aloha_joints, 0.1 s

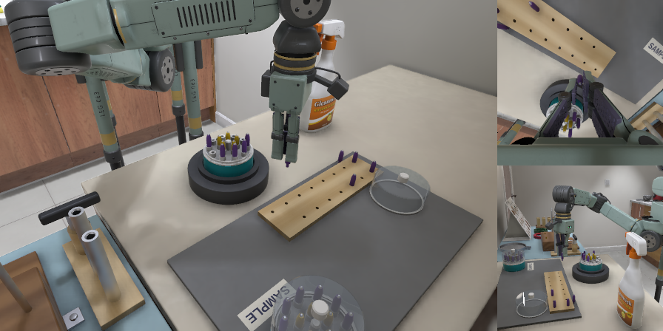R joints 36 114 -76 102 -63 97 25, 654 168 138, 1 1 -100, 73 -69 0, 9. Torso joints 617. Base. Camera 1065 -94 456, -73 34 -60, 40 92 2
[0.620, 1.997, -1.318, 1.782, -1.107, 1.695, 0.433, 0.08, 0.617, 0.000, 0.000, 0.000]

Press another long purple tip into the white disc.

[0.761, 2.041, -1.212, 1.887, -1.013, 1.728, 0.538, 0.00, 0.617, 0.000, 0.000, 0.000]
